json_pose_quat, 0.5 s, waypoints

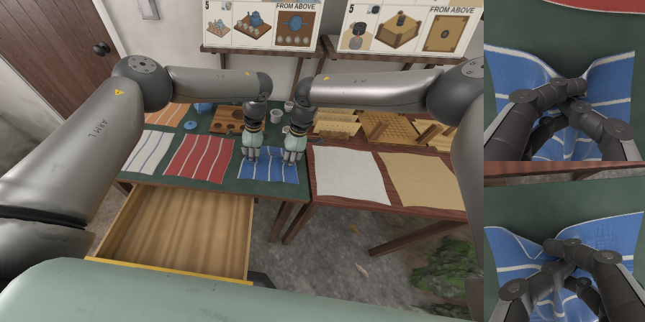R 607 -124 818, -2 0 -100, -100 -1 2, 0, tips 0 2 141, 23 -11 139, 0 18 147, -23 0 144. L 606 31 819, -2 0 -100, 100 0 -2, 0, tips 0 3 143, 23 12 139, 0 -12 148, -23 2 144. Base. Camera 131 9 1376, 62 8 -78, 13 -99 0
{"right": {"position": [0.607, -0.124, 0.818], "rotation": [0.007, 0.712, -0.702, -0.004], "gripper": 0.000, "thumb": [0.000, 0.002, 0.141], "index": [0.023, -0.011, 0.139], "middle": [0.000, 0.018, 0.147], "ring": [-0.023, 0.000, 0.144]}, "left": {"position": [0.606, 0.031, 0.819], "rotation": [0.005, -0.706, -0.708, 0.006], "gripper": 0.000, "thumb": [0.000, 0.003, 0.143], "index": [0.023, 0.012, 0.139], "middle": [0.000, -0.012, 0.148], "ring": [-0.023, 0.002, 0.144]}, "base": [0.000, 0.000, 0.000]}

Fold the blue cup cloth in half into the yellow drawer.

{"right": {"position": [0.607, -0.127, 0.844], "rotation": [0.002, 0.709, -0.705, 0.001], "thumb": [0.000, 0.025, 0.123], "middle": [0.000, -0.003, 0.139], "ring": [-0.023, -0.013, 0.138]}, "left": {"position": [0.606, 0.033, 0.845], "rotation": [0.003, -0.705, -0.710, -0.002], "thumb": [0.000, -0.025, 0.123], "index": [0.023, 0.013, 0.138], "middle": [0.000, 0.013, 0.137], "ring": [-0.023, 0.013, 0.137]}}
